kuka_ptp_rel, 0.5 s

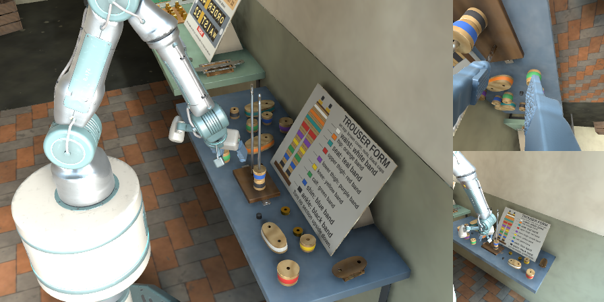R joints 23 19 139 68 35 -138, 425 -21 125, 30 46 -84, -81 59 3, 51. Torso joints 109. Base. Camera -8 -1138 1041, 29 74 -60, 92 -39 -4

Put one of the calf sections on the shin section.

PTP_REL {A1 -16.81, A2 7.83, A3 -5.75, A4 2.47, A5 -0.62, A6 -1.58}
